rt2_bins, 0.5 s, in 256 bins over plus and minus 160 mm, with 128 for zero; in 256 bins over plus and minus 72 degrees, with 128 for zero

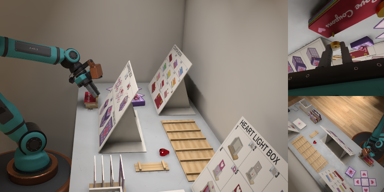R 395 -59 69, 49 -42 -76, 64 77 0, 23. Base. Camera -42 -1736 727, 36 86 -36, 93 -37 3

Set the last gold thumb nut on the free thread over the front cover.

0 121 134 125 128 128 128 226 128 128 128
